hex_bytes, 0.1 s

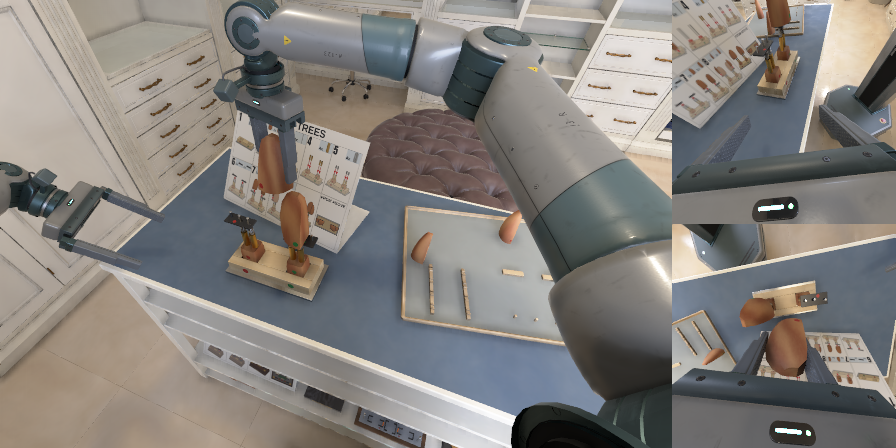R -116 394 531, 1 100 0, -78 1 63, 58. L -425 543 474, 79 62 2, 2 0 -100, 128. Base. Head -19 46. Camera 677, 0 72 69, 100 0 0

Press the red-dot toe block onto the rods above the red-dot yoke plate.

8C68B38357FC80474FA0B800800800800800800000800800800800800
